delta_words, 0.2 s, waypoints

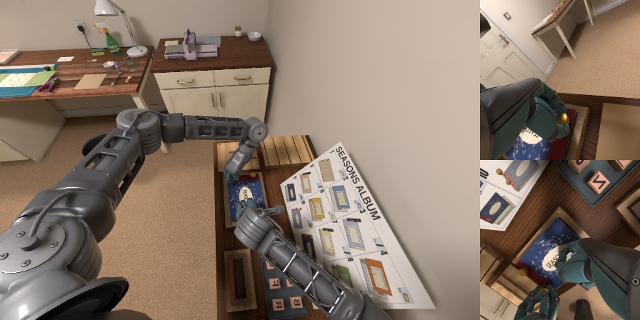R 13 608 281, -22 26 94, 7 96 -25, 0, tips 33 78 94, 28 109 122, 5 40 64, -10 37 58. L -24 654 385, 0 100 -1, 64 0 76, 18, tips 16 -30 124, 25 -64 126, 6 -63 125, -10 -42 57. Base. Head 48 55. Camera 686, 0 82 58, 100 0 0

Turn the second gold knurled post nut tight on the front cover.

R down 4 near 1 tipaway 0t500500500i501514494m500500500r500500500 L away 2 tipaway 1 ccw 19 open 6t499503500i499497500m500498500r500501500 B500500500
